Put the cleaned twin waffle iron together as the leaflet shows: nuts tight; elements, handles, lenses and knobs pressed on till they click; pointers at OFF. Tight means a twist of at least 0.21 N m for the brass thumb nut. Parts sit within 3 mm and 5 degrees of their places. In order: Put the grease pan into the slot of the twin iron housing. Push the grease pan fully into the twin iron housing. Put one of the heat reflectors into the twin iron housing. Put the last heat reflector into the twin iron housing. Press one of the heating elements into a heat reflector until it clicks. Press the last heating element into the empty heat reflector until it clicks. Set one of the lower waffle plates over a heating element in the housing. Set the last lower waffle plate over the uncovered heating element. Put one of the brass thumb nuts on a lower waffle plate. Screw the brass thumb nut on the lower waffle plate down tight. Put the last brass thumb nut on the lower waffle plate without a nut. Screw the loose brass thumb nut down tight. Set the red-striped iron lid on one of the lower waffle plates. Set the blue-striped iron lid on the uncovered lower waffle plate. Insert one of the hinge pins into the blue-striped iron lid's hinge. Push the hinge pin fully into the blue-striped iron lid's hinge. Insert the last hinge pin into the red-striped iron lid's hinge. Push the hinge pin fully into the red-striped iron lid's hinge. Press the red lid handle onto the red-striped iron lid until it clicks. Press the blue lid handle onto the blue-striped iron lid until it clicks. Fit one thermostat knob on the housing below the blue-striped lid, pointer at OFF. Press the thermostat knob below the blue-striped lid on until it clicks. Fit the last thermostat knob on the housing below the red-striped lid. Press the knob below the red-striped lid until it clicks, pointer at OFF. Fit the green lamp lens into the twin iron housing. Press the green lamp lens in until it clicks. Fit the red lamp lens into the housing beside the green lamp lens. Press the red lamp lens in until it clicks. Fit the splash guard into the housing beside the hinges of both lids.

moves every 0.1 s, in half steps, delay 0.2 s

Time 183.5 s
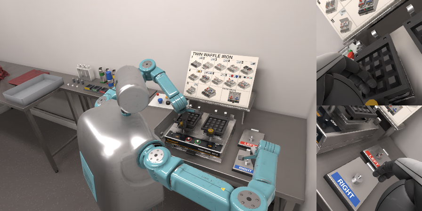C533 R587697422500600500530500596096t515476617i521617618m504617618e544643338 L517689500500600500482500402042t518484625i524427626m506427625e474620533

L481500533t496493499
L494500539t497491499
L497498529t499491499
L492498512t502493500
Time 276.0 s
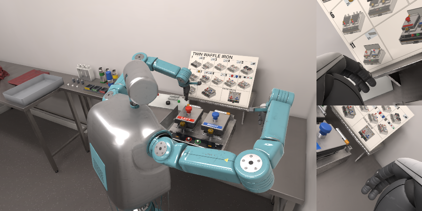C533 R596653437500600500528500596034t515522625i523571626m506571625e553627357 L524681559500600500498500400042t515482624i524425625m506425625e456622566

L439552606500476500500e442534527
L441552605500476500500
L440556603500476500500
L444556598500478500500
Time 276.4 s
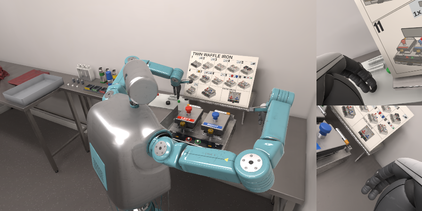C533 R596653437500600500528500596034t515522625i523571626m506571625e553627357 L511692582499600499516499401042t515482624i524425625m506425625e444630572

L452556586500480500500
L465550563503486501500
L480536536503492501500
L491520514
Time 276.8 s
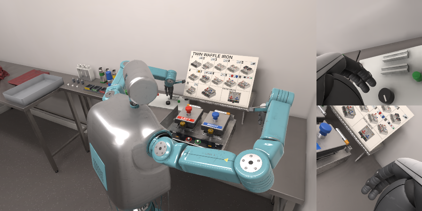C533 R595653437500600500528500596034t515522625i523571626m506571625e553627357 L500704602499600498531499405042t515482624i524425625m506425625e437637574

L498508505
hold
hold
hold
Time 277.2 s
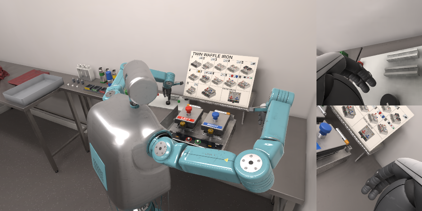C533 R596653437500600500528500596034t515522625i523571626m506571625e553627357 L498708605499600499533500406042t515482624i524425625m506425625e437638575

L502514499
L504528499501498497500
L504536499
L502534499
